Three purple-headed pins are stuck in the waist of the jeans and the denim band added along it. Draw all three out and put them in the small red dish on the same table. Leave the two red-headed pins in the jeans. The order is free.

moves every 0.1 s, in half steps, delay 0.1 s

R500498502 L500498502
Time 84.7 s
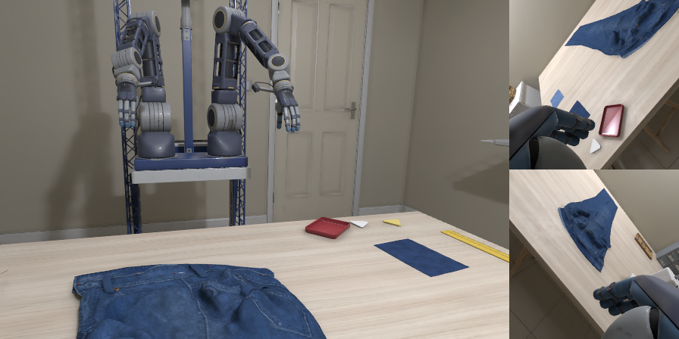C511 R408516510500600500526500403081t513490603i518589604m503590605r489590602e393427604 L524518521500600500474500597081t513510603i518411604m503411605r489410602e475425596

Rm500499500
Ri498500500m500484499r500491501
Ri496500500m500463488r500464495
Ri496500500m501453468r502446473
Ri497500500m502464463r502456456
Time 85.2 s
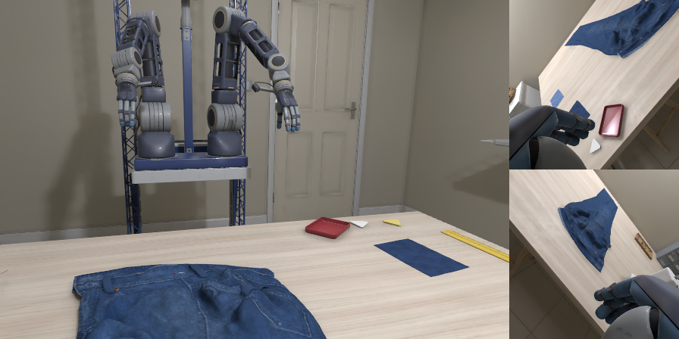C511 R408516510500600500526500403073t513490603i515589604m503562599r489566601e394427604 L524518521500600500474500597081t513510603i518411604m503411605r489410602e475425596

Rm501484473r502480460
Rm501496488
Rm500499494
Rt500501500i500499500m500500496r500500497 Lt500499500i500501500m500501500r500501500
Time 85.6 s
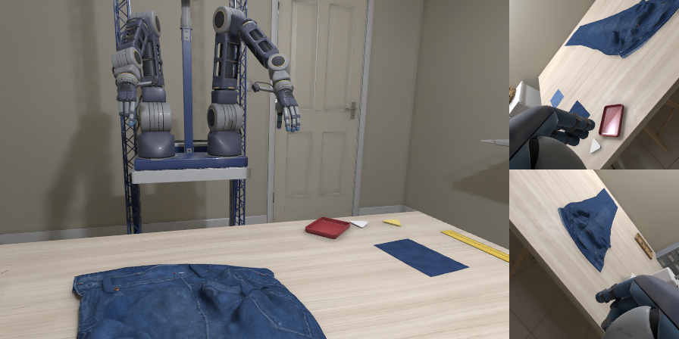C511 R408516510500600500526500403061t513490603i513589604m505537566r491534557e394427604 L524518521500600500474500597081t513510603i518411604m503411605r489410602e475425596

R505506485t500508501i499491500r500500499 L495506485498504498500t500489501i500512501m500512500r500512500
R513518460500498500500t500512496i500487494 L490516459495512497500i500514501
R518524445500496500500t500515490i500485488 L488522442493516494500t500486501i500513500m500512500r500512500
R521524439t500513487i501489488 L487522438492518492500t500488500i500511500m500512500r500512500
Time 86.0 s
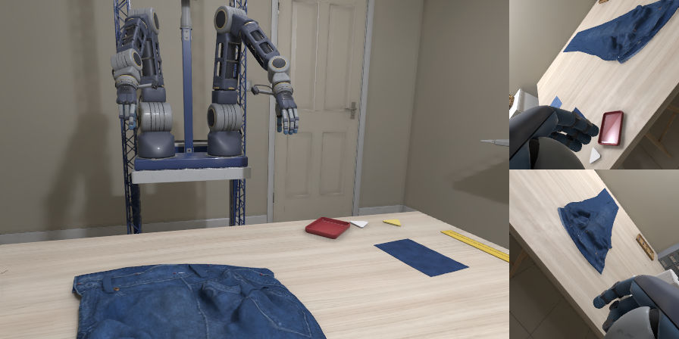C511 R410518504500600501527501404044t513500603i513576602m505537563r491534556e394426597 L522521515501600498480502598066t513501604i518423605m503421605r489421602e477425592

R521526439498498500500t500510490i500490493e527494412 L485522439491518494500t500488500i500512500m500512500r500512500
R519524443500496500500t501511495i501490498e544498420 L486522442493516494500t500489500i500512500m500512500r500512500
R515520448t501510498i501490499e560502429 L489520446493516494500t500489500i500512500m500512500r500512500
R515518452498498500500t501512499i501488499e565504436 L488518450493516494500t500490500i500512500m500512500r500512500
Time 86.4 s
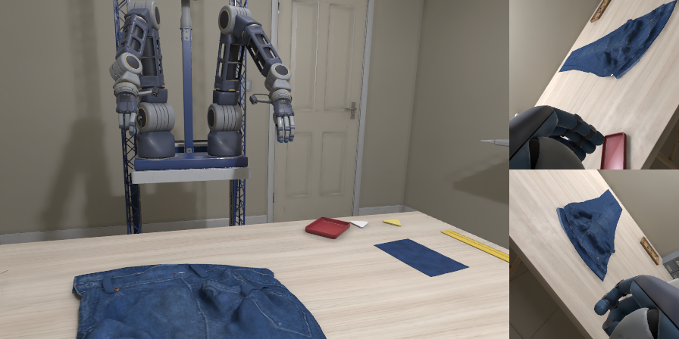C511 R414524491500600501529501404023t513514591i514563592m505537563r491534556e400425578 L520526501506600492493508599038t513487605i518437605m503435605r489435602e482427581

R515520452498498500500i501494500 L488516450493514494500t500490500i500512500m500512500r500512500
R521524439498496500500i501495500 L485522439491518494500t500490500i500506500m500511500r500511500
R528532418498496500500t500504500i500497500 L481532418489524494500t500490500i500506500m500506500r500506500
R531538406498496500500t500498500i500496499 L480536406488526491500t500496500m500504500r500504500
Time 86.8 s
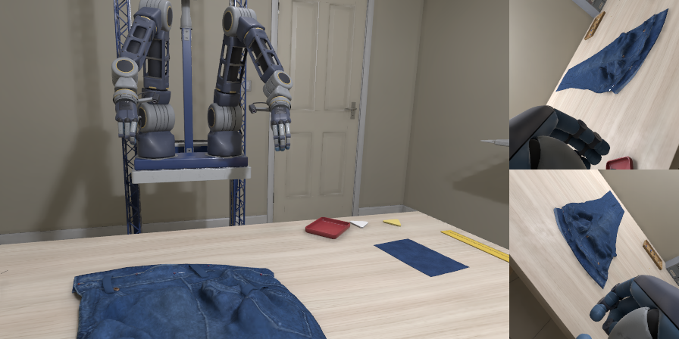C511 R418529478500600500531500405009t514524590i515554592m505537563r491534556e415427563 L517531488509599486506514599013t513475605i518449606m503449606r489449603e486430571

R531540404500494500500t501505497i502488495m500500498r500500498 L478536401486528489500i500502499
R533540405500494500500t500502500i500499500m501500500r501500500 L478536401486528489500t500494498i500505498m500503499
R533540403498496500500t501505498i501495498m500500499r500500499 L478538401488528491500t500497500i500501500m500501500
R533540405498496498500t500500501i499505502m500500501r500500501e541568417 L480538404488528491500t500498500i500499501
